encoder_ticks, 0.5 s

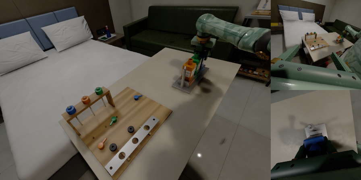R joints -33 33 79 71 61 -106 -82, -81 -757 113, -20 -19 -96, -66 75 -1, 51. L joints 38 51 -25 125 -93 69 -54, 395 108 425, 14 -93 -35, -99 -13 -6, 110. Torso joints 434. Base. Camera 350 -117 509, -1 -74 -67, -99 12 -12
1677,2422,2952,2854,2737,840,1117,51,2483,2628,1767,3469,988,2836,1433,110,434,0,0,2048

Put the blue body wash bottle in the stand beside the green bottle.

1679,2421,2947,2848,2731,852,1113,46,2482,2628,1768,3469,988,2836,1432,110,434,0,0,2048
